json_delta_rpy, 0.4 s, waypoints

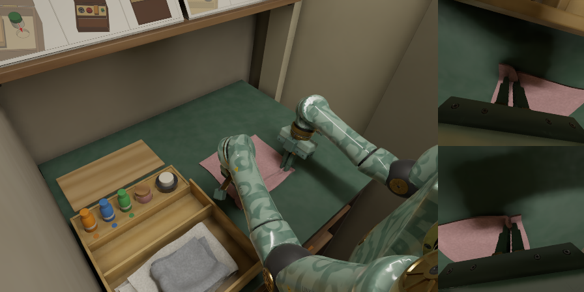R 450 -179 817, 0 26 -97, -100 2 0, 5. L 456 8 817, 0 -22 -98, 100 -2 0, 9. Base. Camera 135 416 1495, 53 -50 -69, -66 -75 4

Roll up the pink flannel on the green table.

{"right": {"position": {"x": -0.7, "y": 0.0, "z": -0.4}, "rotation": {"roll": 0.3, "pitch": -0.1, "yaw": 0.2}, "grip": 0.04}, "left": {"position": {"x": -0.4, "y": -0.4, "z": -0.1}, "rotation": {"roll": 0.0, "pitch": 0.1, "yaw": 0.1}, "grip": 0.04}}
